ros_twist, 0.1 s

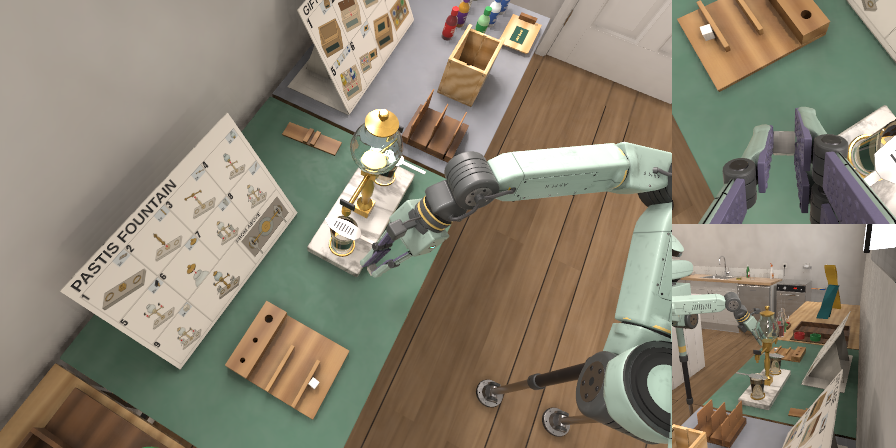R 665 -95 161, 39 42 -82, 75 -66 2, 15. Base. Camera 668 232 961, 11 -42 -90, -94 -34 4

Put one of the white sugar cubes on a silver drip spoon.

twist: {linear: {x: 0.001, y: -0.058, z: 0.010}, angular: {x: 0.00, y: 0.01, z: -0.73}}
gripper: {position: 0.000}
cmd_vel: {linear: {x: 0.000, y: 0.000}, angular: {z: 0.00}}
